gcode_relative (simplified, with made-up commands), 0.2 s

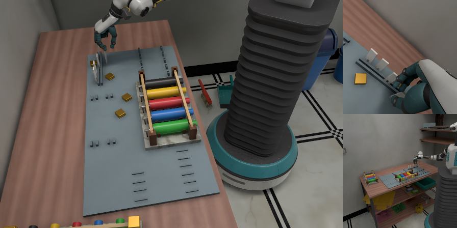R 450 -616 935, 0 1 -100, 71 -71 0, 14, tips 15 33 125, 24 62 126, 6 62 125, -10 40 66, -22 39 60. Base. Camera 1210 128 1621, -59 -34 -73, -50 87 -1

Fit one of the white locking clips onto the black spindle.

G91 G1 X-9.8 Y-26.8 Z-0.6 A0.0 B0.0 C-5.2 S14.2
